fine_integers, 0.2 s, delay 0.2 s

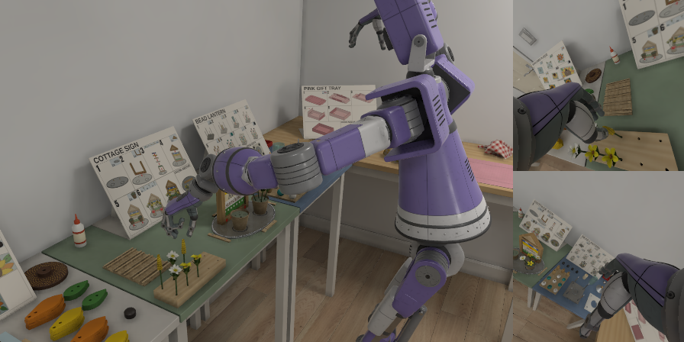R 301 -383 588, 0 0 -100, 100 0 0, 96, tips 15 -12 123, 21 106 124, 4 106 125, -13 107 122. L 517 435 155, 0 0 -100, -86 -51 0, 24, tips 15 -27 125, 24 -66 126, 6 -66 126, -10 -40 66. Base. Camera -223 1258 799, 48 -79 -39, -86 -52 0
30089,-38322,58799,22206,22217,-7,9600,1496,-1204,12306,2111,10565,12424,396,10633,12532,-1254,10669,12163,51677,43481,15532,27250,-15611,-34,2367,1526,-2742,12473,2361,-6609,12591,622,-6610,12555,-1010,-4022,6644,0,0,0

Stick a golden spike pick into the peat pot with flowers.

30091,-38323,58808,22207,22216,-3,9600,1492,-1200,12307,2112,10562,12425,393,10631,12533,-1256,10666,12164,51387,43321,12588,27330,-15657,236,2371,1540,-2741,12478,2361,-6626,12595,621,-6626,12562,-1009,-3950,6587,2,1,0
